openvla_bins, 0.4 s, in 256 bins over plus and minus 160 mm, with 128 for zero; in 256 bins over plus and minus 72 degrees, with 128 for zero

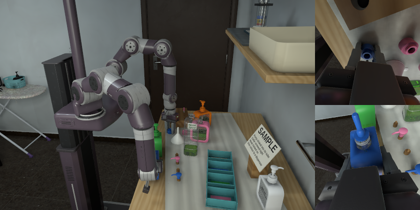R -21 261 1082, 6 10 99, 100 -1 -6, 58. L 77 158 1449, 3 92 40, 85 19 -50, 31. Base. Camera 742, -3 -92 -40

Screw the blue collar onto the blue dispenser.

129 128 128 128 128 128 130 128 128 128 128 128 128 0 128 128 128
